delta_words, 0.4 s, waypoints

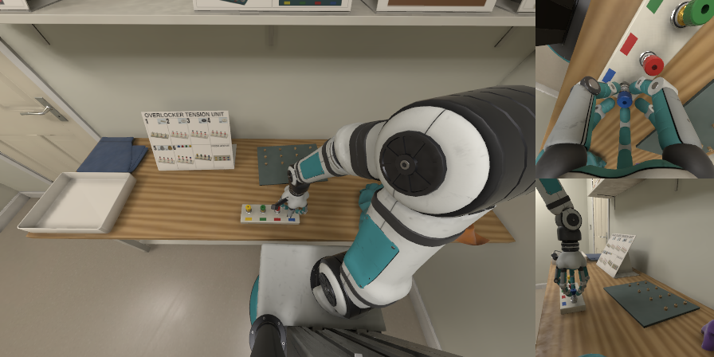R 108 707 334, 1 100 0, 36 -1 93, 33, tips 0 -24 147, 23 -7 146, 15 20 146, -14 20 147, -23 -8 146. Camera 782, 0 82 57, 100 0 0

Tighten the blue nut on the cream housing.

R right 0 ccw 48t500499500i500500500m500501500r500500500l499500500
